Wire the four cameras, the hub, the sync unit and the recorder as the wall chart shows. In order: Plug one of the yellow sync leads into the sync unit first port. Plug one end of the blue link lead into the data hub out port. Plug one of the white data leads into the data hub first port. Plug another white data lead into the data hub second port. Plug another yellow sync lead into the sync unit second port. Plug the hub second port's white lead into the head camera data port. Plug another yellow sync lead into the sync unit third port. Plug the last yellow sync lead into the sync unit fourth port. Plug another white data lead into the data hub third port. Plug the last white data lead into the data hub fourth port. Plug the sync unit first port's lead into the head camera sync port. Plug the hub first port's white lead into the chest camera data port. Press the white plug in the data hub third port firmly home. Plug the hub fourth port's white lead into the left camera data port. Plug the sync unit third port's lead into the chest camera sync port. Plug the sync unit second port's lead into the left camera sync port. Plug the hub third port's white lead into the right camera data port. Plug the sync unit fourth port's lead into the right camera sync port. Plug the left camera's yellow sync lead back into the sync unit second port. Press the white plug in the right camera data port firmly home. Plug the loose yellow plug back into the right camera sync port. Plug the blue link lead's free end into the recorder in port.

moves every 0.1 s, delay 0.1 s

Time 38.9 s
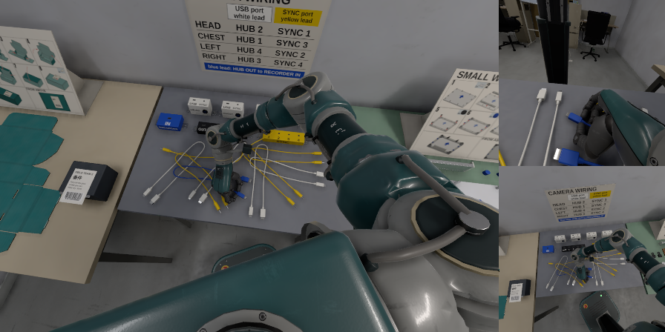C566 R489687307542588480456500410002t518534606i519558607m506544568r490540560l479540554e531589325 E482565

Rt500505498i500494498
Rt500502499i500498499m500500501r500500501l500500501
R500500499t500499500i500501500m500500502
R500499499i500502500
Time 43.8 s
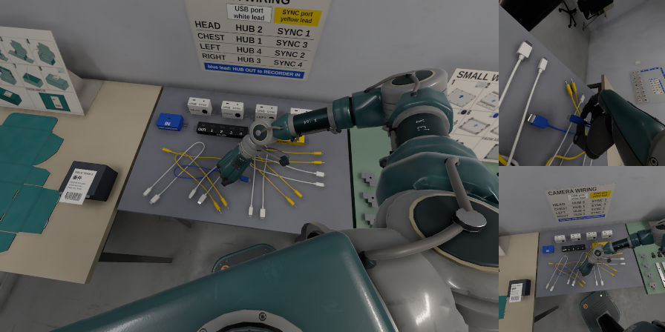C566 R480671321457586527447500415002t518534606i519558608m507545563r490543556l478542551e577582317 E482565

R495495506511500517500
R495495507511501517500
R494494511510503515500
R492495516509505514500t501507497
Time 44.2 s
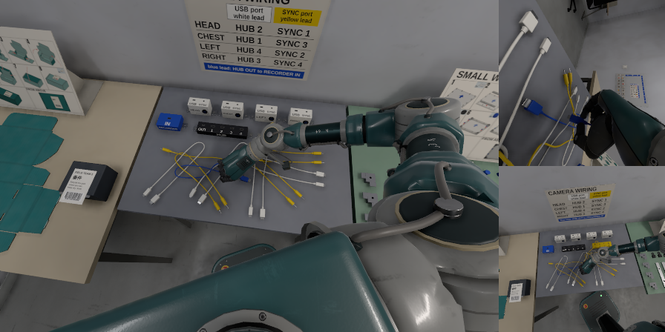C566 R478668326439569539446500416002t518534606i519558608m507545563r490543556l478542551e584590308 E482565

R488494523508509511500
R485494527507513508500t502508496i502491494
R481493533506516506500i501492495
R479494536505517505500t501509495i501490494
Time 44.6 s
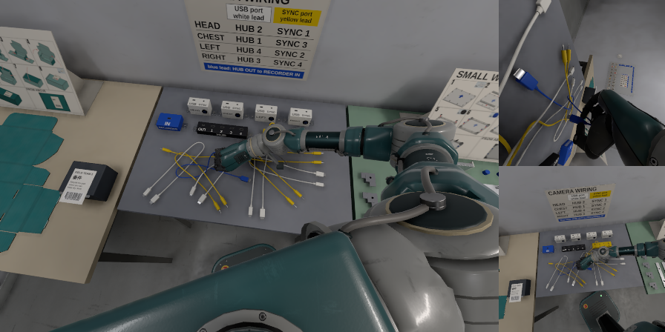C566 R473666336438558553435501424002t518534606i519558608m507545563r490543556l478542551e583595304 E482565

R478493538505519504500t501511495i502489494
R478493538505519503500t501513494i503487493
R479494536504519502500t501514492i503486491
R481495532504520502500t502516491i502484489
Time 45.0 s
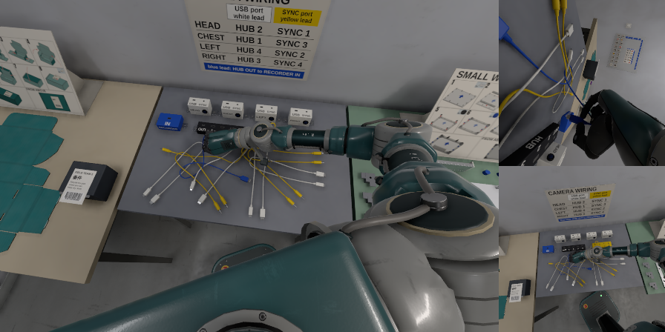C566 R464663355454550573416501446002t518534606i518558608m507545563r490543556l478542551e574599308 E482565

R483497529503520501500t502517491
R484499525502520501500t501518490i504483489
R486500523501520500500
R487502519500520500500
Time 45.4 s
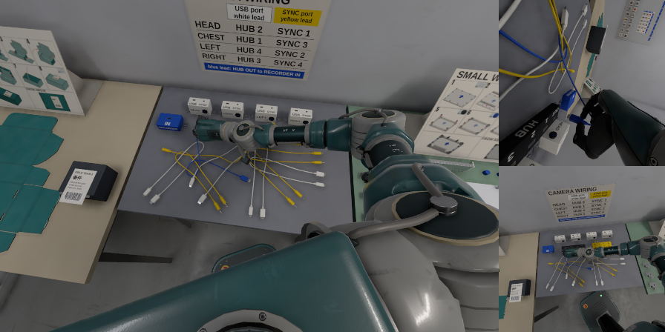C566 R459663367476548585404501472002t518534607i518558609m507545563r490543556l478542551e563599313 E482565

R488502519500519500500
R489505517500518500500
R491506515500516499500
R492509511500513499500
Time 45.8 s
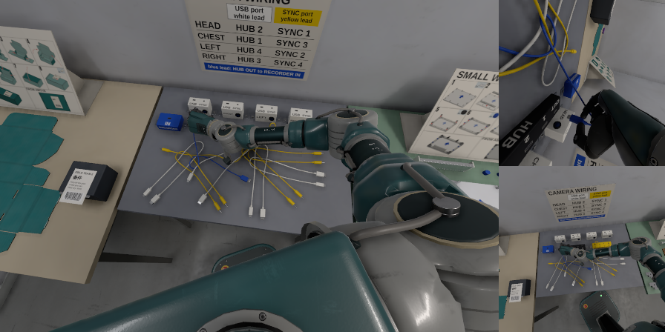C566 R456665375499548588400502497002t518534607i518558609m507545563r490543556l478542551e552602315 E482565

R495510507500509500500
R497509504500505500500t501514493i503486492
R499506502501503500500t501509496i502490495m500500499
R499504500i502491495
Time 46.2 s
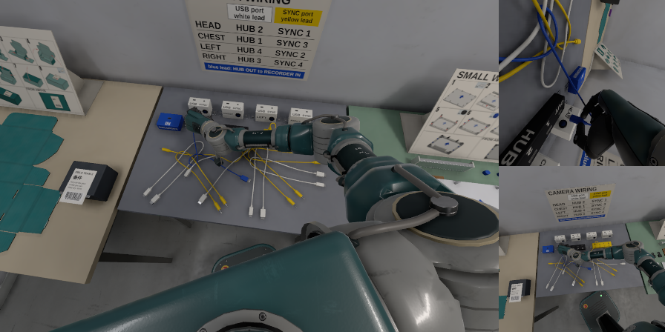C566 R455668378507547588400502507002t518534607i518558609m507545563r490543556l478542551e546606313 E482565

R499503498
hold
hold
hold
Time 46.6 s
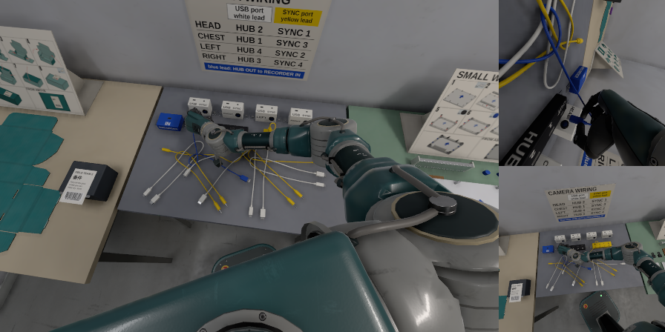C566 R455669377507547588400502507002t518534607i519558609m507545562r490543556l478542551e545606313 E482565

hold
hold
hold
R499501499500500501500
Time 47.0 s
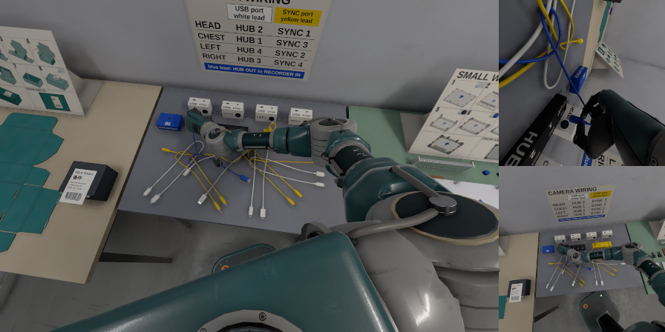C566 R455669377507547588400502507002t518534607i519558609m507545562r490543556l478542551e545606313 E482565

R498503499500500502500
R498505498500501503500
R498506499501501503500
R499508498
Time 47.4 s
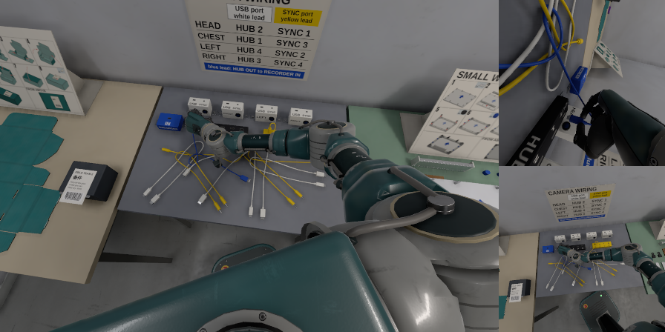C566 R454671377506547588400498508002t518534607i519558609m507545562r490543556l478542551e544608311 E482565

R499508498
R500506498
R501507498t502510495i502489494m500500501
R501507498t502512494i502487493
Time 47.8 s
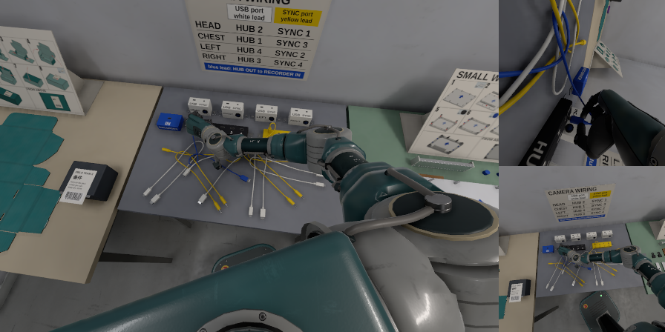C566 R454673377506547588400498508002t517534606i519558609m507545562r490543556l478542551e543610310 E482565

R501507499t502514493i502486491
Rt504515492i502484490
Rt504516491i502483488
Rt505517491i503482488
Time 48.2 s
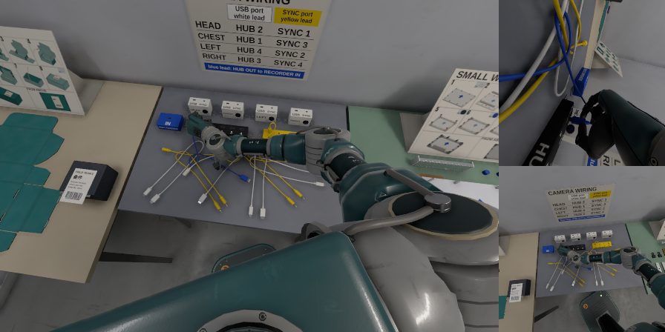C566 R454674378506547588400498508002t515535606i518558609m507545563r490543556l478542551e543610310 E482565

hold
hold
hold
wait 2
R500504499500501502500
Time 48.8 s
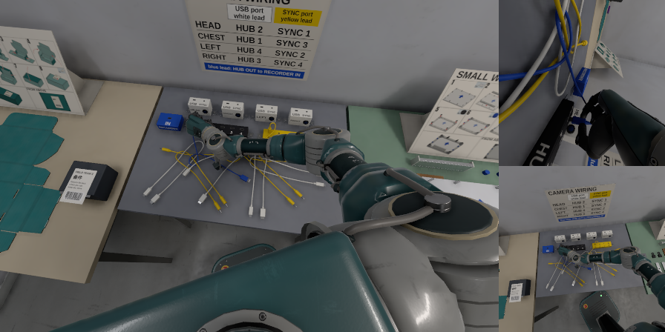C566 R454674378506547588400497508002t515535606i518558609m507545563r490543556l478542551e543610310 E482565

R499504499500501504500
R498504498500500505500
R497503498500500505500
R497503498500500504500
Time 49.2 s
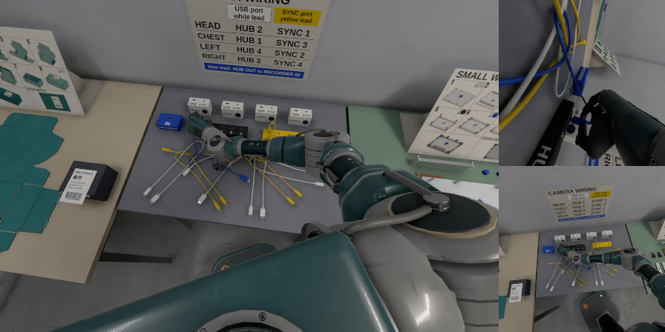C566 R453674378504547588401492508002t514535606i519558609m507545563r490543556l478542551e542612308 E482565

R498503499
R501503499
R504503498
R504503498
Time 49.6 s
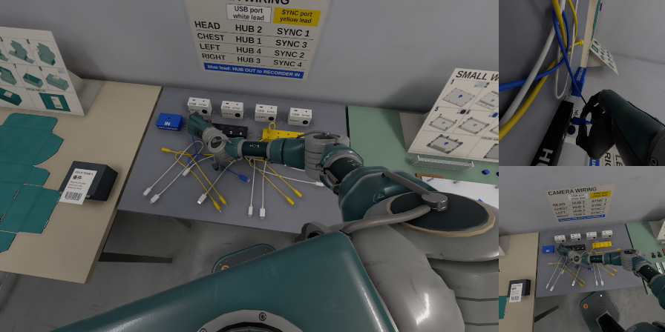C566 R453674378503547588401490508002t514535606i519558609m507545563r490543556l478542551e542612307 E482565

R503504498
hold
hold
hold
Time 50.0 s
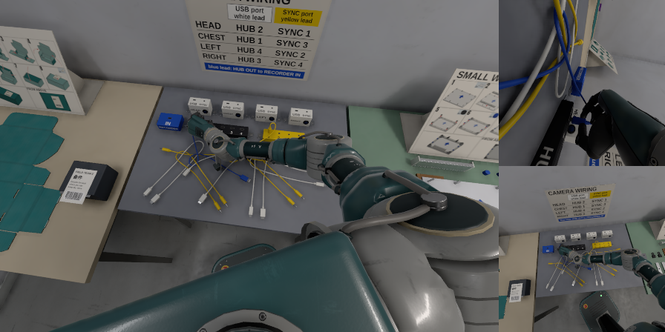C566 R454674378502547588401489508002t515535606i518558609m507545563r490543556l478542551e544612307 E482565

R502503498t505516492i504484489m500500501r500500501l500500501
R502501498t504508496i502491494m500499505r500500503
R501500499t503500499i500501497m500498508r500498507l501498505
R501499499t503497501i500504499m500500506r500497508l501498508
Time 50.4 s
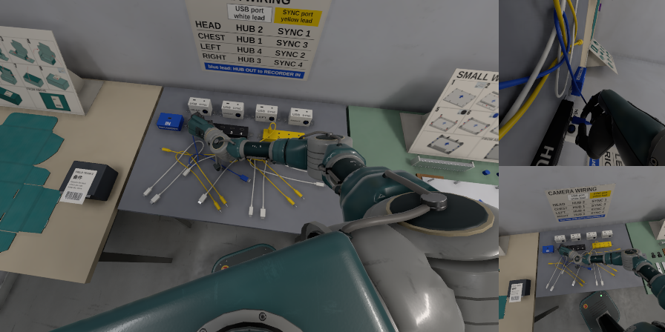C566 R454674377502547588401489508002t515535606i518558609m507544566r490543558l478542552e544612307 E482565

R500495500500500498500t502496501i499504499m499500506r500498506
R499491501500500497500i499503500m499500504r500499503l500499504
R498488503500500496500t500499500r500500502
R498490502500500496500
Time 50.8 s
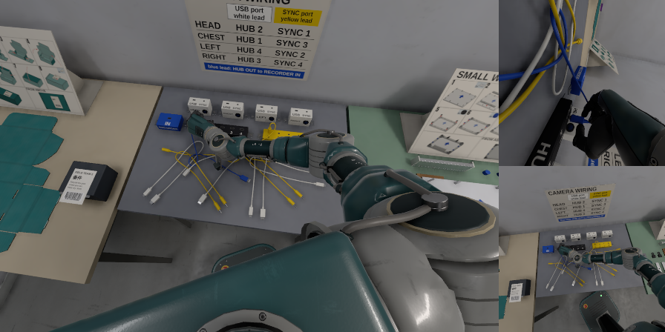C566 R454673378503547588401491509007t518531607i518562608m506544573r490540565l479539559e545611308 E482565

R498493501i500499500m500500501
hold
hold
Rt500503500i500497500
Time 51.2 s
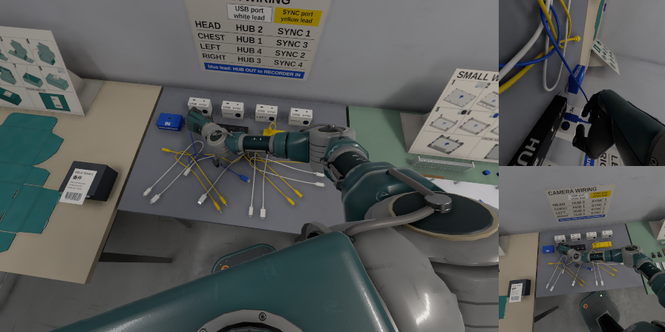C566 R454670378505547588400495508007t518531606i518562608m506543574r490540566l479539559e545609310 E482565

Rt500505500i501495500
hold
Ri501495500
Ri500495500
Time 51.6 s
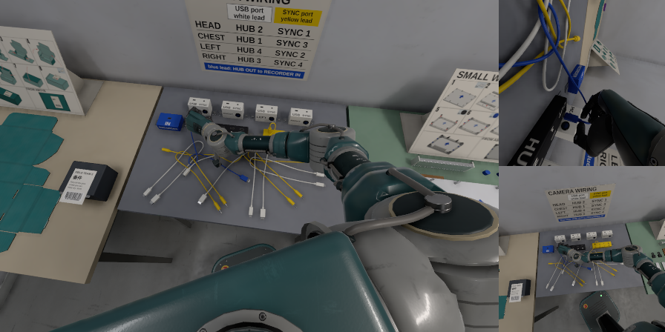C566 R454670378505547588400495509000t518536607i519557608m506543574r490540566l479539559e545609310 E482565

Rt500501500i500495500
Rt500502500i500495500
Rt500500499i500498499
Rt500504497i501495497m500500498r500500498l500500499
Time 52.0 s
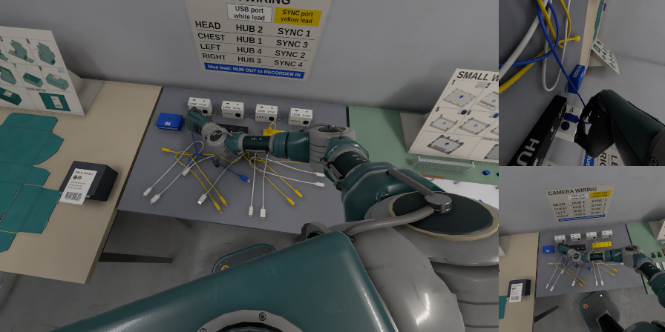C566 R454670378505547588401495509000t517536607i519554609m506543574r490540566l479539559e545609310 E482565

Rt501508496i502492495m500500497r500500497l501500497
Rt501509496i502491495m500500497
Rt501509496m500500497r500500497l501501497
Rm500500497r500500497l501500497
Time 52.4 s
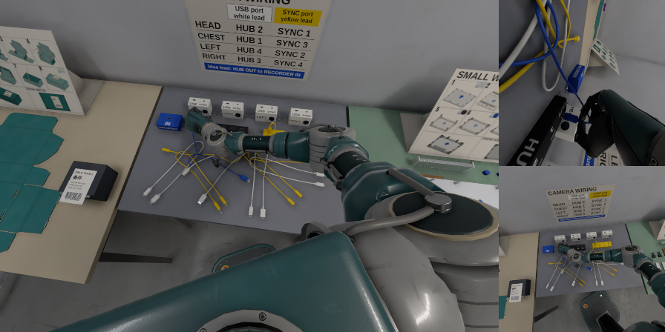C566 R454670379505547588401495509000t518538606i521553608m506543571r490540563l479539557e545609310 E482565

Rt501509495i499491494m500500497
R500502498m500500497r500500497l500500498
R500504498m500500497l500500498
R501506498m500500497r500501497e498500500
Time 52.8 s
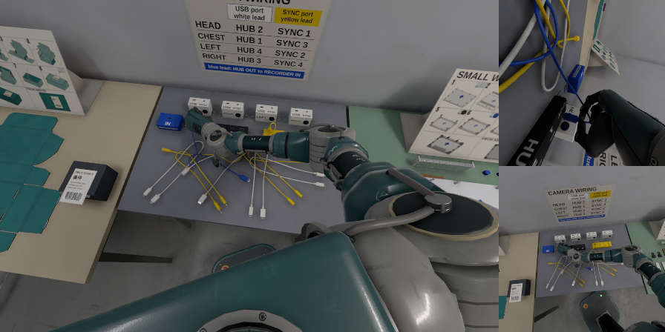C566 R454670379505547588401495509000t517538606i521553608m506543567r491540559l479539554e545609310 E482565

R501508497m500500497l500501498
R502510497
R502512497m500501498r499501499
R503513497
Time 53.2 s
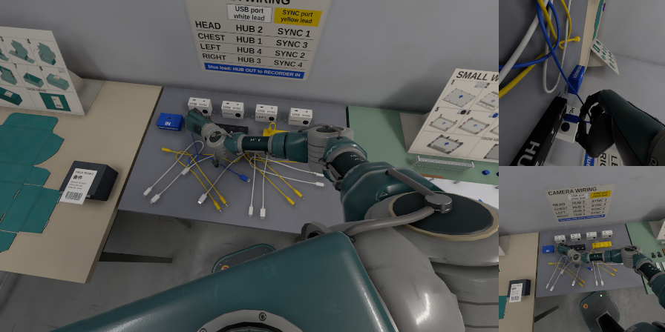C566 R453671379505547588401494509000t517538605i521553608m506544564r490541557l479540552e544610310 E482565

R503513497m500502499r499501499l500501499
R503513496
hold
Rr500501499l500501500
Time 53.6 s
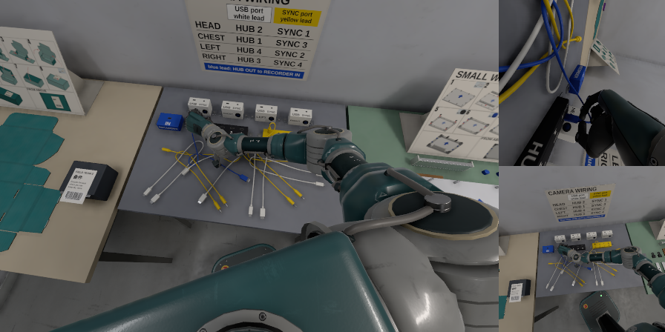C566 R453672379505546588401494509000t516538605i521553607m506545563r490542556l478541551e543610310 E482565

hold
hold
R503512496t502507497i500492495m500499501r500500501
R503511496t502500499i499499498m500499505r500500503l500500502
R503509496t501493501i498508500m500497508r500498508l501497505
